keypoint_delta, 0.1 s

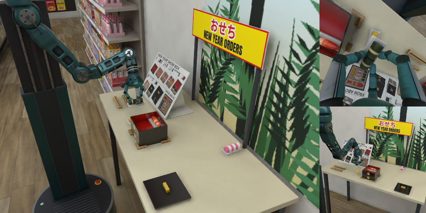R -143 670 1264, 0 100 0, -37 0 93, 33, tips 0 -28 153, 20 12 151, -20 12 151. Base. Camera 810, -1 49 87, 100 2 0

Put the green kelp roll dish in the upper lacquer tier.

R517496450494501514505501487t500510496i493496497m507496497 B500500500
